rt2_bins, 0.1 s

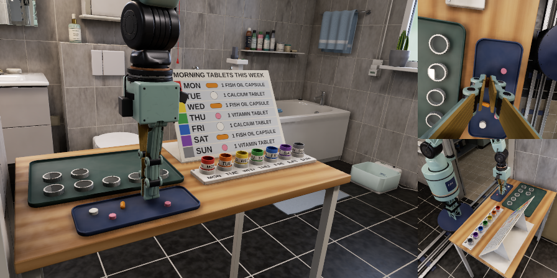R 644 137 38, 0 0 -100, -100 3 0, 8. Camera 52 356 356, 81 -50 -30, -51 -86 6

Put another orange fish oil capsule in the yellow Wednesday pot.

0 130 119 139 128 128 128 246
